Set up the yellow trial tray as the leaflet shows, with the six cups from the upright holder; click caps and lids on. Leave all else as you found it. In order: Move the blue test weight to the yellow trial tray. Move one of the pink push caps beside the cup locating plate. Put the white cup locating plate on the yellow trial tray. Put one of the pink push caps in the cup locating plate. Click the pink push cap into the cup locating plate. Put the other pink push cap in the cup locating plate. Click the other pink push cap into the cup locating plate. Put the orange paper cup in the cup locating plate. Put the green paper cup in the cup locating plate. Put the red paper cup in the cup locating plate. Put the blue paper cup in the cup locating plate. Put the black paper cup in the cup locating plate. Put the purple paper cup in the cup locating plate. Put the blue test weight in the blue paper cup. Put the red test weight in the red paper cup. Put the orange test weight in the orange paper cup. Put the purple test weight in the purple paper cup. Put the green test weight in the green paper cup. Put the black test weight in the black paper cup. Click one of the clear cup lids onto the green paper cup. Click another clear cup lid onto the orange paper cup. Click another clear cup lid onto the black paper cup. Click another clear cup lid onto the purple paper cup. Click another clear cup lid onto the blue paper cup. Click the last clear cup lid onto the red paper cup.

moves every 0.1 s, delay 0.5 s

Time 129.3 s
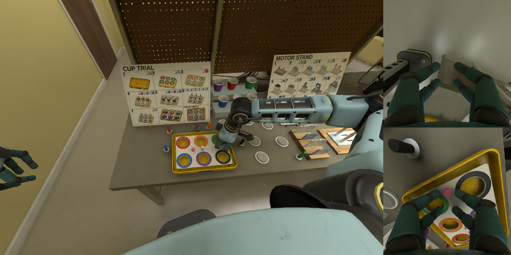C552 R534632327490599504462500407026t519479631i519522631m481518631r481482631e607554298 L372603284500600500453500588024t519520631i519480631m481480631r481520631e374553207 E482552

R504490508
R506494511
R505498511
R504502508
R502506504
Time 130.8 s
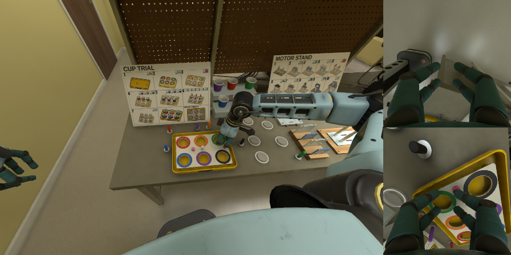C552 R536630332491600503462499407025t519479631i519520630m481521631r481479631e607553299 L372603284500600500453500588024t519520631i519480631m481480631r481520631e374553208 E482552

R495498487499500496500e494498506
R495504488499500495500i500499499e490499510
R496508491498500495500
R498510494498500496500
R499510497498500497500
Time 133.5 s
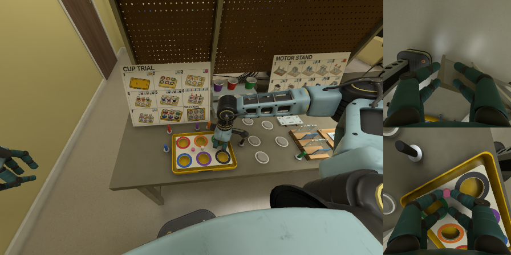C552 R533633327509599496462500407011t519486631i519513631m481507628r481492629e597552308 L372603284500600500453500588024t519520631i519480631m481480631r481520631e374553208 E482552

Ri500495498
Rt500504498i500493497m500504502r500501499
Rr500502499
Rt500503499i500495498m500503501
R501500499t500501500i500499499m500501500r500500501
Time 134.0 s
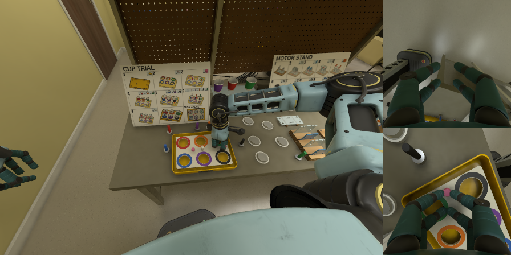C552 R533632327519598492462500407009t519487631i519513630m481506628r481491629e592552311 L372603284500600500453500588024t519520631i519480631m481480631r481520631e374553207 E482552

R501499499t500498500i500502500r500498500
Rt500496500i500504500m500503500r500496500
R501498499t500495500i500505500m500505500r500494500
R501493499t500494501i500506501m500510502r500491502
R501488499t500495501i500505501m500510503r500492502
R501485499m500509503
R500486499m500506501r500496500
R500491499r500498500
Ri500501500m500502500
hold
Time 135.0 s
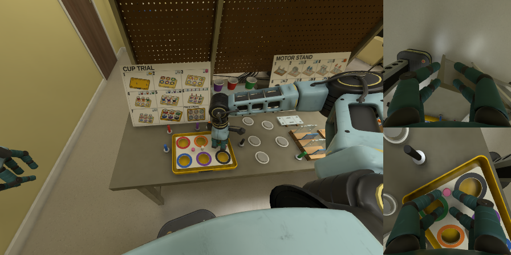C552 R533631327519598492462500407020t519482631i519518630m481513629r481484630e592551311 L372603284500600500453500588024t519520631i519480631m481480631r481520631e374553207 E482552

R501499500
hold
R502499501t500494500i500506500m500506500r500494500
R509496510500503501500t500486500i500513500m500513500r500486500
R517493521501507502500
R527489535502513504500
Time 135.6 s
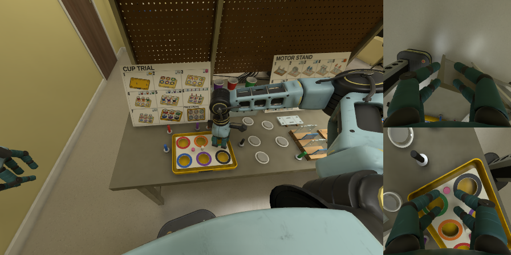C552 R533627327519598492462500407025t519480631i519521631m481521631r481480631e593550310 L372603284500600500453500588024t519520631i519480631m481480631r481520631e374553207 E482552

R534486544503517506500m500504500e518495485
R538484549505522507500
R540483550506525507500
R540483550507527507500
R540483550508528507500
R539483551509529506500
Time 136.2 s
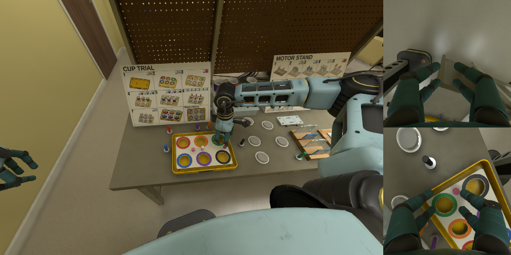C552 R538625334516598492456500410049t519467631i519532631m481532631r481467631e597550308 L372603284500600500453500588024t519520631i519480631m481480631r481520631e374553207 E482552

R539483550510530506500
R539483551510529505500
R539484550510527504500
R538484550510524502500
R537484548509522501500
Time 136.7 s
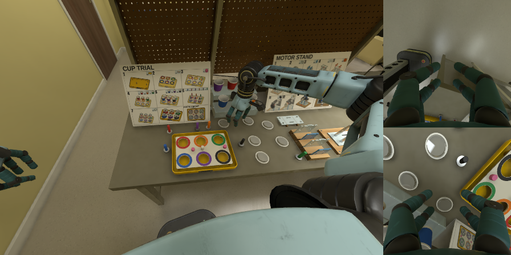C552 R554617356502600496426499433051t519466631i519533631m481534631r481466631e603549301 L372603284500600500453500588024t519520631i519480631m481480631r481520631e374553207 E482552

R530486541507517500500
R523489531505511500500
R513494517503506500500e489496509
R506497507
hold
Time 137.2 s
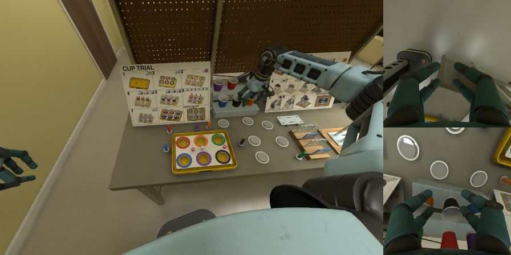C552 R572610379496599510405499470051t519466631i519533631m481534631r481466631e602548302 L372603284500600500453500588024t519520631i519480631m481480631r481520631e374553207 E482552

R500499499501500499500
hold
hold
hold
hold
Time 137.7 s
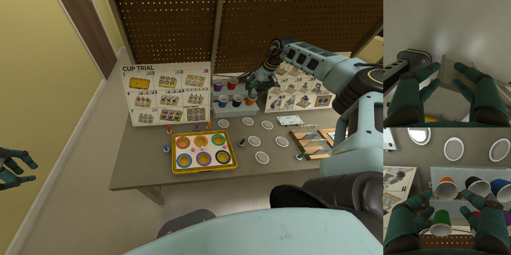C552 R581606392497599516401499486051t519466631i519533631m481534631r481466631e597547307 L372603284500600500453500588024t519520631i519480631m481480631r481520631e374553207 E482552

hold
R499499499
hold
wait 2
R500507499
R500515498
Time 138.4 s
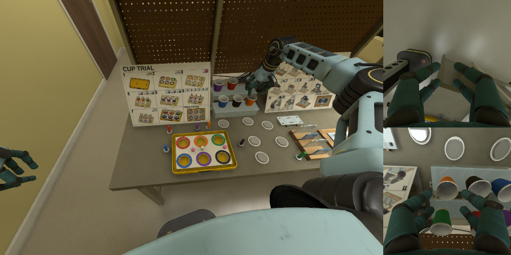C552 R581606392498598517401500486051t519466631i519533631m481534631r481466631e597547307 L372603284500600500453500588024t519520631i519480631m481480631r481520631e374553207 E482552

R501523498
R501526498
R501524499
R500520499
R500512499
R500505499
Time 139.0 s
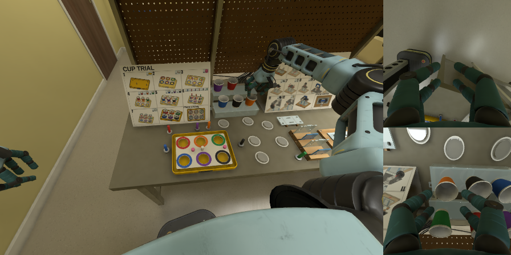C552 R581608392498598517401500486051t519466631i519533631m481534631r481466631e597548307 L372603284500600500453500588024t519520631i519480631m481480631r481520631e374553207 E482552

hold
hold
hold
Rt500511500i500490500m500489500r500511500
Rt500503500i500495500m500495500r500505500
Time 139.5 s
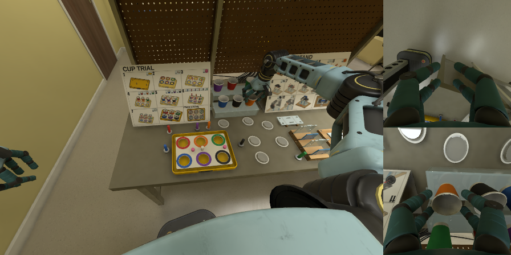C552 R581618392498599517401500486051t519466631i519533631m481534631r481466631e596551308 L372603284500600500453500588024t519520631i519480631m481480631r481520631e374553207 E482552

Rt500503500
Rt500505500i500495500m500495500r500505500
Rt500505500
Rt500505500
Rt500502499i500496499m500496499
Rt500505498i500491497m500491497r500507498
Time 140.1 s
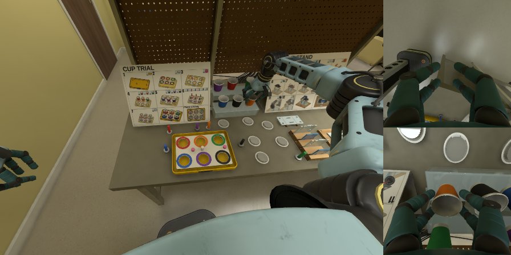C552 R581619392498598517401500486040t519472631i519528631m481528631r481472631e596551308 L372603284500600500453500588024t519520631i519480631m481480631r481520631e374553207 E482552

R500493499
R500481498i500492498m500493498r500507498
R496467493500499500500
R490456484500497500500i500494499
R482458472500495500500
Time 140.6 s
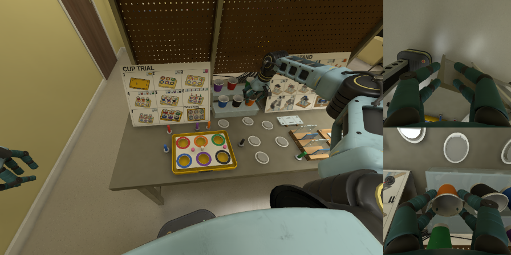C552 R581618392498598517401500486036t519474631i519526631m481526631r481474631e596551308 L372603284500600500453500588024t519520631i519480631m481480631r481520631e374553207 E482552

R473469460500495500500
R468485452500494500500
R465498449499494501500
R463505449499493501500
R461509450499493501500
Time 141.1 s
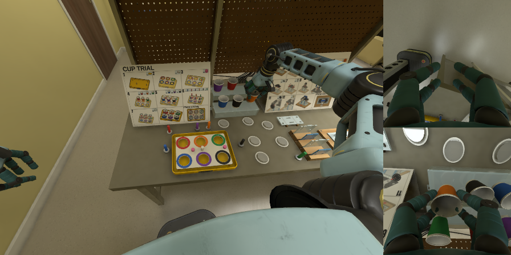C552 R580609390498598517401500485033t519475630i519524631m481524630r481475630e599548305 L372603284500600500453500588024t519520631i519480631m481480631r481520631e374553207 E482552

R459510451499492501500
R456511453498492501500
R453511457499492500500e495496505
R450511461499492500500
R448510464499492501500
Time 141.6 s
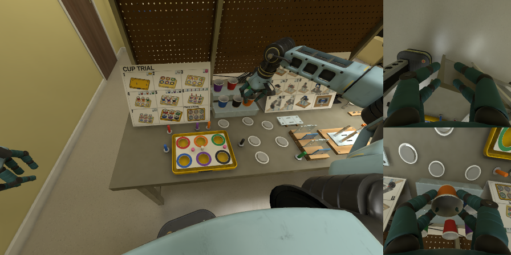C552 R566602371496598518403501476033t519475630i519524631m481524630r481476630e608548296 L372603284500600500453500588024t519520631i519480631m481480631r481520631e374553207 E482552

R446510467499493501500
R444511469499493501500
R443511471499493501500
R445513473499494501500
R448516475499495501500e463496529
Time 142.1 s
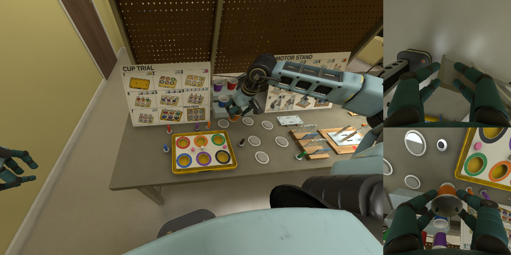C552 R546607352495598518406501465033t519475630i519524631m481524630r481476630e609548295 L372603284500600500453500588024t519520631i519480631m481480631r481520631e374553207 E482552

R460520480
R476522487500498501500
R490520494
R498512497500499501500
hold
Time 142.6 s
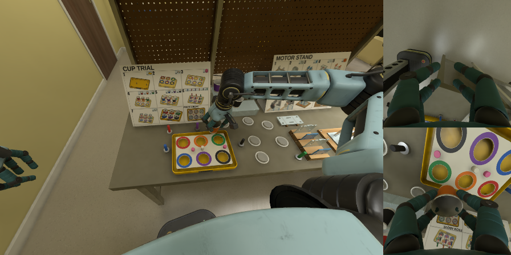C552 R522612339493598516410501456033t519475630i519524631m481524630r481476630e598546306 L372603284500600500453500588024t519520631i519480631m481480631r481520631e374553207 E482552

hold
hold
hold
hold
hold
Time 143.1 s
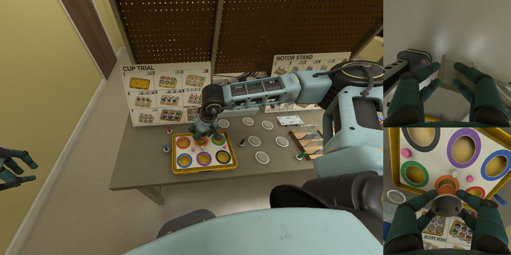C552 R511620333492599515412500453033t519475630i519524631m481524630r481476630e589547313 L372603284500600500453500588024t519520631i519480631m481480631r481520631e374553207 E482552

hold
hold
R501500500
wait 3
R501506499
R501512499
R501518499
R502520500
R502519499
R501516499
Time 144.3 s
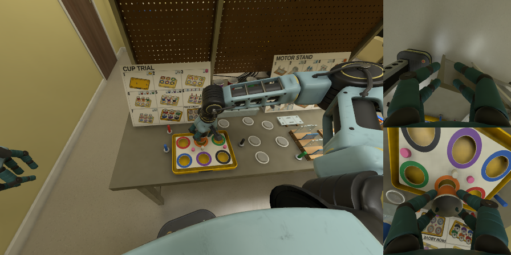C552 R511620334492598515412500453033t519475630i519524631m481524630r481476630e589547313 L372603284500600500453500588024t519520631i519480631m481480631r481520631e374553207 E482552

R501510499
hold
hold
hold
R501500499t500501500i500497499m500497499r500503499
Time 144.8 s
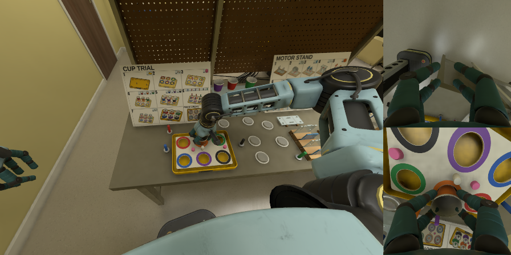C552 R511628333492599515412500453033t519475630i519524631m481524630r481476630e588550314 L372603284500600500453500588024t519520631i519480631m481480631r481520631e374553207 E482552

R501499499t500499500i500501500m500501500r500499500
Rt500498500i500502500m500502500r500498500
R501498499t500496500i500504500m500504500r500496500
R501493499t500492500i500509500m500508500r500492500
R501485500t499492500i500509500m500509500r500491500
R503475503t499495501i500506501m500506501r500494501e504488497
R508468508501501501500
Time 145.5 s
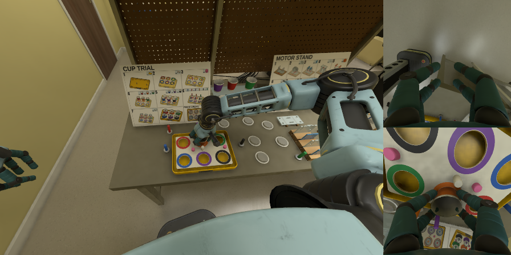C552 R511630334492598515412500453034t519474630i519525631m481525630r481475630e588551314 L372603284500600500453500588024t519520631i519480631m481480631r481520631e374553207 E482552

R519469519502502501500i500501500
R530474531502503501500
R539479540503505501500
R542481545504505502500
R543482545505506502500
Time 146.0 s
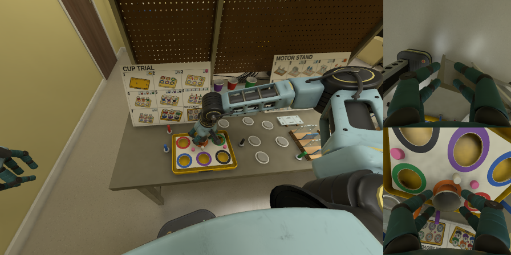C552 R511625334492598515412500453051t519466631i519533631m481533631r481466631e589549313 L372603284500600500453500588024t519520631i519480631m481480631r481520631e374553207 E482552

R543483545505506502500
R543483545506507502500e512497488
R543483545506507501500e509498491
R542483545507508501500e506499494
R542483545506508501500e504500496
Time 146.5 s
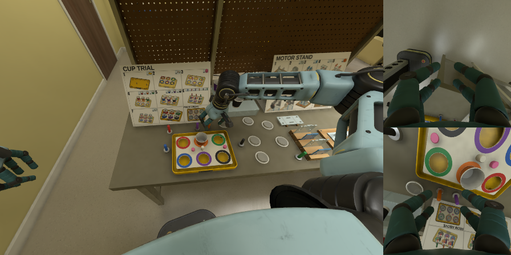C552 R524614348490598519409499457052t518466631i519534631m481534631r481465631e598547306 L372603284500600500453500588024t519520631i519480631m481480631r481520631e374553207 E482552

R542483545506508502500e500498500
R542483545507507501500
R542482545507507501500
R542482545507507501500
R542483545506507501500
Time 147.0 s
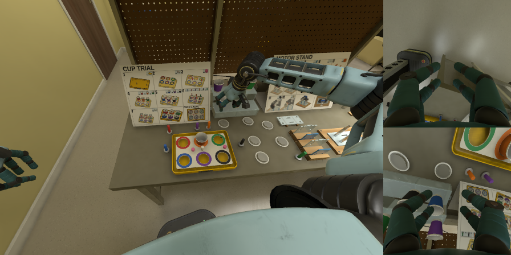C552 R542606368490596528406499467052t518466631i519534631m481534631r481465631e604547301 L372603284500600500453500588024t519520631i519480631m481480631r481520631e374553207 E482552

R542483545506506500500
R541484545506506500500
R540487544505505500500
R532494536504504500500
R523502525503503499500
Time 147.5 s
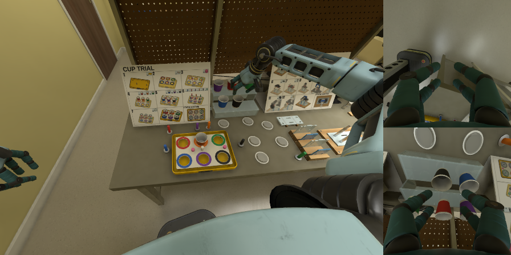C552 R561599389490593537403499477052t518466631i519534631m481534631r481465631e604547301 L372603284500600500453500588024t519520631i519480631m481480631r481520631e374553207 E482552

R512504514503502499500
hold
hold
hold
hold
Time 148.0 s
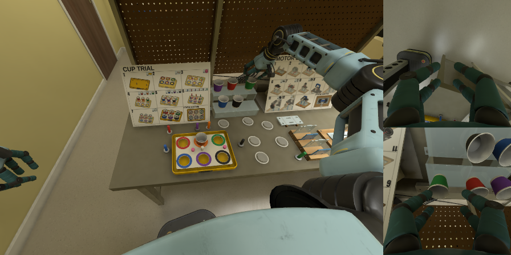C552 R579593408492590543401499484052t518466631i519534631m481534631r481465631e595546308 L372603284500600500453500588024t519520631i519480631m481480631r481520631e374553207 E482552

hold
hold
hold
hold
R500499498
